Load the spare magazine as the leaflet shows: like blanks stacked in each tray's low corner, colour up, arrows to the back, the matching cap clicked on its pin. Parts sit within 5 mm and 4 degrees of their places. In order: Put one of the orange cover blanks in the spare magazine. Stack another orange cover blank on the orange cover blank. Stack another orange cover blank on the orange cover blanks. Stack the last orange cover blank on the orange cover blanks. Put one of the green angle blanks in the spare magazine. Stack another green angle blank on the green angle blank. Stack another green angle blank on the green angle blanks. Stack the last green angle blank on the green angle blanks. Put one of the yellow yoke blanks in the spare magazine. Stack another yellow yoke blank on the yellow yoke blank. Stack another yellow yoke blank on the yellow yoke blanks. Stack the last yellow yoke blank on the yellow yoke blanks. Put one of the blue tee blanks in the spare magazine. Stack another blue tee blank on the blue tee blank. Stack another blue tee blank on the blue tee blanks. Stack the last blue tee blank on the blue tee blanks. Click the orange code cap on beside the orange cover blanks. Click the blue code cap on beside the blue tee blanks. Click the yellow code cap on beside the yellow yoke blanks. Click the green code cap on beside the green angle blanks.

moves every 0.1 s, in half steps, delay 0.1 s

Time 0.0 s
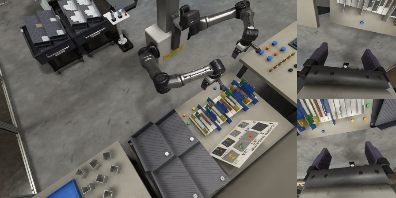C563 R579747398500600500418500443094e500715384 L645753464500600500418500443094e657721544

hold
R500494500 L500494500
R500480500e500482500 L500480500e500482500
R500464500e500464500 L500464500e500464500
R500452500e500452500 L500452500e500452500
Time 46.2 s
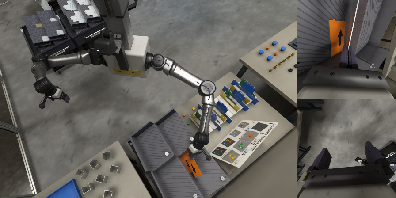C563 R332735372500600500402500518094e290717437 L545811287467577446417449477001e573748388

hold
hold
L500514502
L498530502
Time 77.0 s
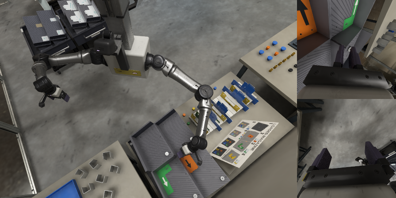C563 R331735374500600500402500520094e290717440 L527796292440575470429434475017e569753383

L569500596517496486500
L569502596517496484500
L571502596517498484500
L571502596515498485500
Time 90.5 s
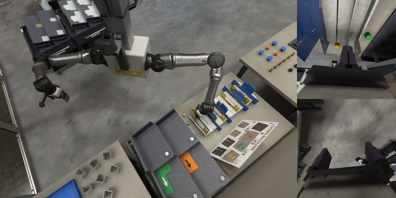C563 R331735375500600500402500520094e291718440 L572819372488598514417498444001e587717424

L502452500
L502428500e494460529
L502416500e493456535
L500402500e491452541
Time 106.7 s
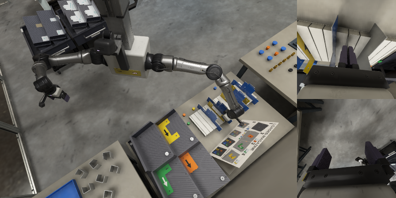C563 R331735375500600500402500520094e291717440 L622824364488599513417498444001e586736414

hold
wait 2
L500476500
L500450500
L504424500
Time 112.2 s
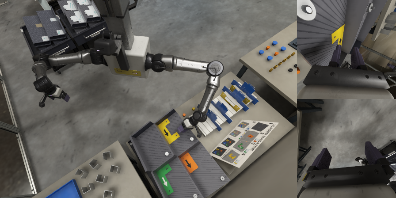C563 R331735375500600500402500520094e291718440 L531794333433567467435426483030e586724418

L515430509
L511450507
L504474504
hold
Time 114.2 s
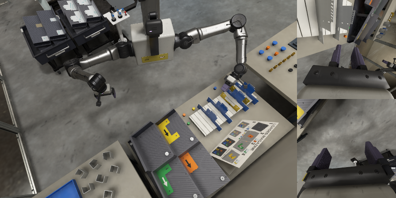C563 R412735375500600500401500486094e350717423 L617781405448567447444426462030e635716501

hold
hold
hold
hold
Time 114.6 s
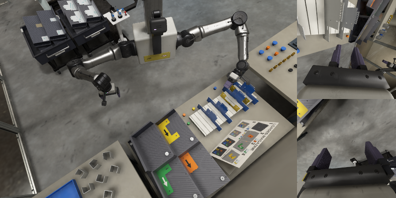C563 R416735375500600500401500485094e356717422 L620781409448567446445426462030e639716508

hold
hold
hold
hold
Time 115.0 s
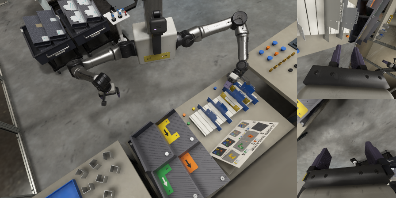C563 R416735375500600500401500485094e356718422 L620781409449567446445426461030e639716508

hold
hold
L511512493505500494487
L523524482511502487500
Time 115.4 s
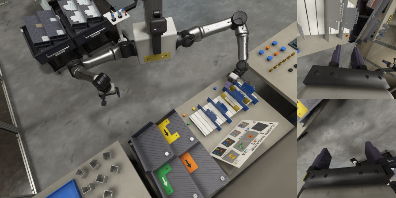C563 R416735375500600500401500485094e356718422 L621782409450568447443428461030e639716507

L534538471519504482500
L541546464524504478500
L549554462526504472500
L553556463527502470500
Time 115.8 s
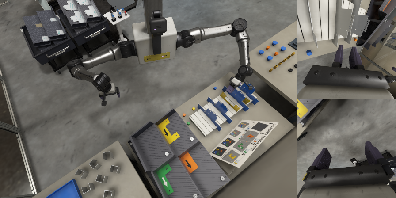C563 R416735375500600500401500485094e356718422 L629790402459582460432443453017e642732499

L555556463527500470500
L553554461528502472500
L553552459527504470500
L553552457527504470500
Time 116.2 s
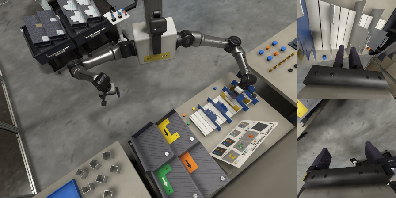C563 R416735375500600500401500485094e356717422 L640802395477595478423468445017e639759486

L551550459528504472500
L545548464526504474500
L538540471520504476500
L526534478515504483500
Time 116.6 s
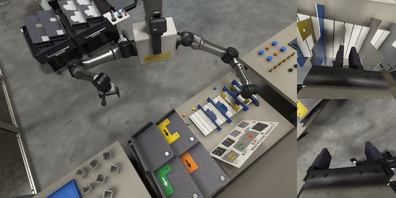C563 R416735375500600500401500485094e356717422 L650812387494600495418492444017e634767469

L515520489507502489500
hold
hold
hold
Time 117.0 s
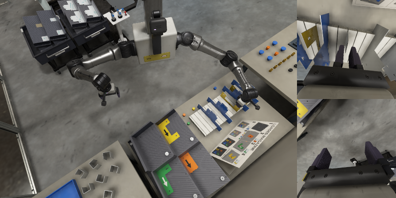C563 R416735375500600500401500485094e356718422 L652814386498600498417497444017e632768466

L500518498
L498538498
L496548498
L498544498500500502483
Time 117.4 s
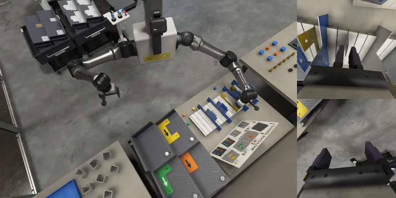C563 R416735375500600500401500485094e356718422 L652819386498600498417498444017e632769466

L500528500
L500512500500500500500
L500502500
hold
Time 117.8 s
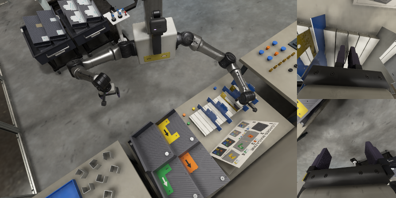C563 R416735375500600500401500485094e356718422 L651824386498600498417497444008e630772465

hold
hold
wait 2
L500476500
L500450500
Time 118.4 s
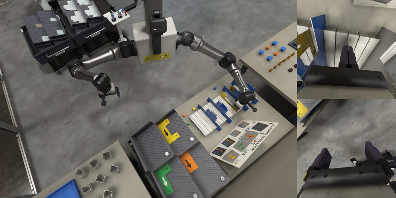C563 R416735375500600500401500485094e356718422 L651823386498600499417497444001e631771465

L502424500
L502410500
L502396500
L502388500
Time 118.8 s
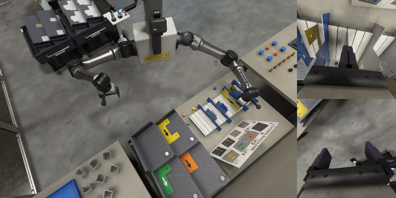C563 R416735375500600500401500485094e356718422 L652805386498600498417497444001e633765466

L500382498e511456491
L494384497e509456485
L475392488496502504500e504464482
L448410476493502509500e502466480
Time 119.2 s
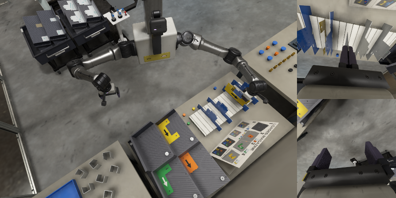C563 R416735375500600500401500485094e356717422 L650782385497600497417496444001e635757464

L418446463489504513500e496484478
L400480456487504515500
L389508451485504515500
L387516452485504515500
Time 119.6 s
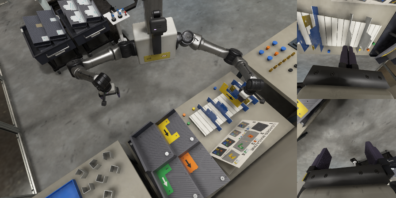C563 R416735375500600500401500485094e356717422 L631775377488599488417484447001e633757459

L389520451485506517500
L391520451485506517500
L391522451485506517500
L389522451485504515500
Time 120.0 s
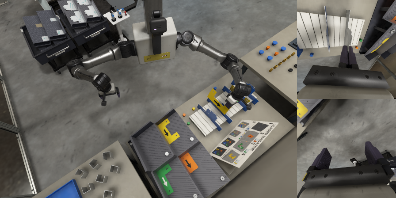C563 R416735375500600500401500485094e356717422 L611779368478595480417471452001e630763454

L389520451485504515500
L390520453483506517500
L392520453483506517500
L392520453485506517500
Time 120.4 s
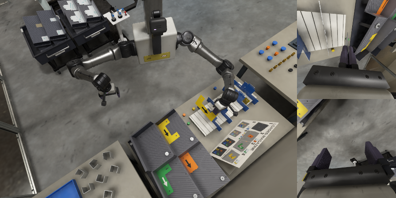C563 R416735375500600500401500485094e356717422 L589784358467589470420457459001e622771447

L389520451485504515500
L389520451485504515500
L390518453485504515500
L392518453485506517500
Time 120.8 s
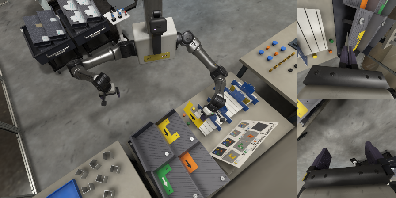C563 R416735375500600500401500485094e356717422 L563788347455581462424443468001e609780437

L392518453483506517500
L392520453483504516500
L394524453485504515500
L396530453487504515500
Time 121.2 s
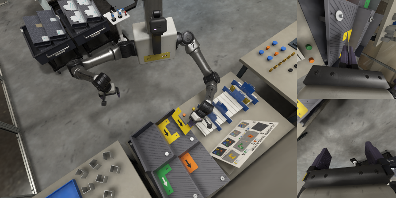C563 R416735375500600500401500485094e356717422 L541792337445571455430432477001e595787430

L404540456489504513500
L412550461491502509500
L435552469494502505500
L458546480496502502500
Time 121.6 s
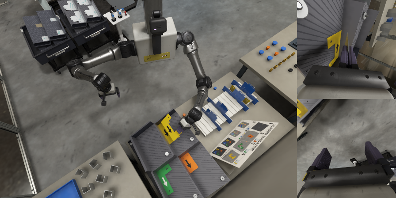C563 R416735375500600500401500485094e356717422 L524800330440564452435426483001e584791426

L483528489498500502500
hold
hold
hold
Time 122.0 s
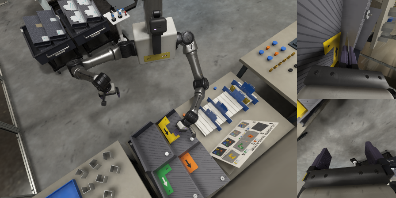C563 R416735375500600500401500485094e356717422 L521805328439563451435425484001e578793425

hold
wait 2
L500498498
hold
hold
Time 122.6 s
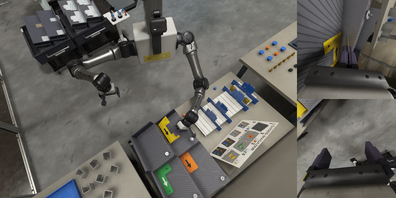C563 R416735375500600500401500485094e356717422 L521805328440563451435425484001e578793425

hold
L498516502
L496534502502500502500
L496544504
L496538504500500500529
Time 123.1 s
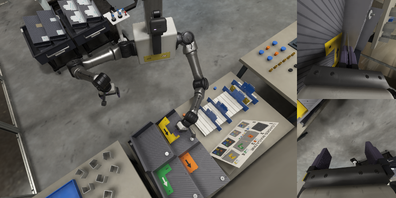C563 R416735375500600500401500485094e356717422 L521808328439563451435425484001e578794425

L498526502
hold
hold
hold
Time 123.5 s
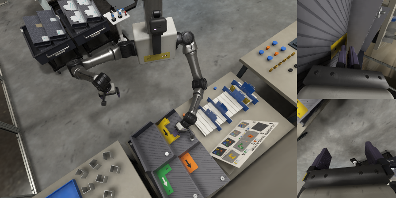C563 R416735375500600500401500485094e356717422 L520814328439563451435425484017e577796426

hold
hold
hold
L519490510
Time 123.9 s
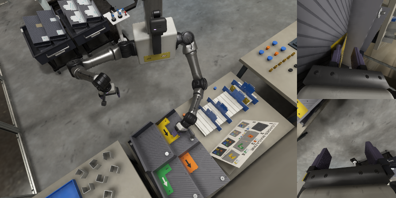C563 R416735375500600500401500485094e356717422 L520814328439563451435425484030e577796426

L538478523500500500487
L557456533502500500500
L564436539506500497500
L566422540508500495500
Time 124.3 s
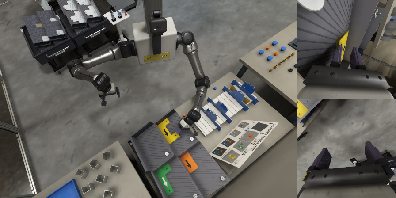C563 R416735375500600500401500485094e356717422 L530806334440564452435426483018e586795431

L566420540509500493500
L576434544511498493500
L588454547513498491500
L601480549515498489500
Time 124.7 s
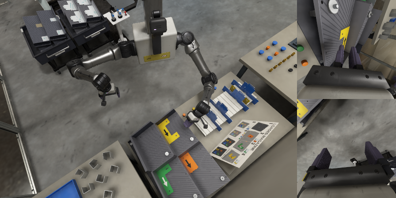C563 R416735375500600500401500485094e356717422 L545792343444571456431431477017e599789434

L606496547517498488500
L608506547517498488500
L606506547517498490500
L606508547515498489500
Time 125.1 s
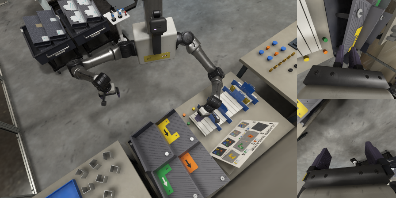C563 R416735375500600500401500485094e356717422 L567792353451579464427440468017e612784443

L608508545517498488500
L608508545517498488500
L608508547517498488500
L606508547515498489500
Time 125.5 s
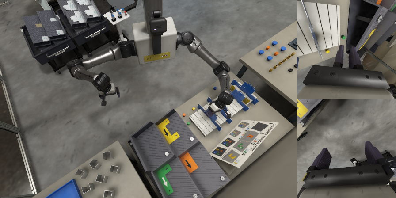C563 R416735375500600500401500485094e356717422 L586794361457586472423449461017e619780450

L606506547515498489500
L606506547517498488500
L608508547517498488500
L608508545517498488500
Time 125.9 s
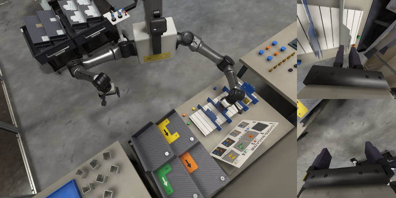C563 R416735375500600500401500485094e356717422 L608795371464591481420459455017e627774458

L606508547517498488500
L606506547515498487500
L606506547515498487500
L608506547517498488500
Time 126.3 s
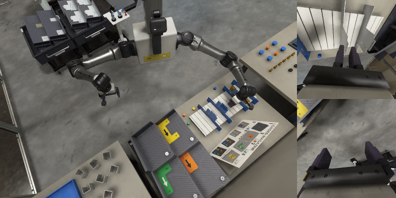C563 R416735375500600500401500485094e356717422 L633797382473596492418473450017e633766465

L606506545517498488500
L606506545515498489500
L606506547515498487500
L606510547517498486500
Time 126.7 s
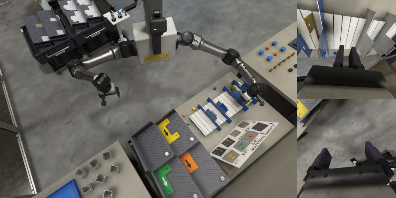C563 R416735375500600500401500485094e356717422 L655798392480598503417485446017e635762466

L604518543515498489500
L587544537513498491500
L567568528509498491500
L536572517507500493500
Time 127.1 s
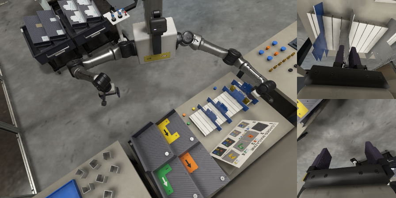C563 R416735375500600500401500485094e356717422 L673806400486598512417495444017e634760462

L515560507504500496500
L504534500
L502514498
hold
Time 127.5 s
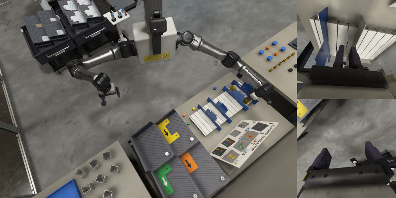C563 R416735375500600500401500485094e356717422 L675814401488598513417497444017e632763460

hold
L500520498
L500538498
L498548498
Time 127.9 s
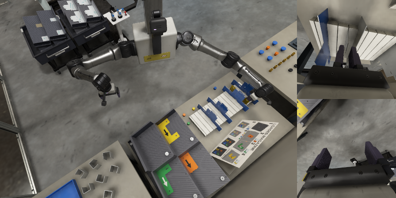C563 R416735375500600500401500485094e356717422 L675816400488598513417498444017e632763459

L498542496498500500483
L500528498
hold
L500502500
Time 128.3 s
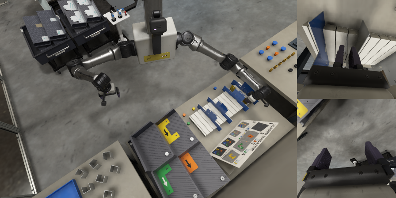C563 R416735375500600500401500485094e356717422 L675824400488598513417497444017e630766457

hold
hold
hold
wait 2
L500476500
